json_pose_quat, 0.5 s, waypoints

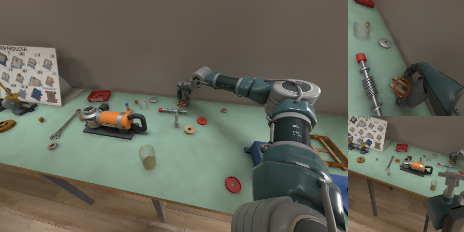R 639 -407 890, 1 4 -100, 100 -4 1, 66, tips 15 7 125, 23 88 126, 7 88 125, -10 40 65, -21 39 59. Base. Head -30 42. Camera 125 -47 1335, 64 -37 -67, -50 -87 0
{"arm": {"position": [0.639, -0.407, 0.890], "rotation": [0.008, -0.720, -0.693, -0.018], "gripper": 0.066, "thumb": [0.015, 0.007, 0.125], "index": [0.023, 0.088, 0.126], "middle": [0.007, 0.088, 0.125], "ring": [-0.010, 0.040, 0.065], "little": [-0.021, 0.039, 0.059]}, "base": [0.000, 0.000, 0.000], "head": [-0.522, 0.733]}

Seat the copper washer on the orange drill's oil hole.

{"arm": {"position": [0.637, -0.407, 0.880], "gripper": 0.065, "thumb": [0.015, 0.006, 0.125], "index": [0.023, 0.087, 0.126], "ring": [-0.010, 0.040, 0.066], "little": [-0.021, 0.039, 0.058]}, "head": [-0.521, 0.733]}
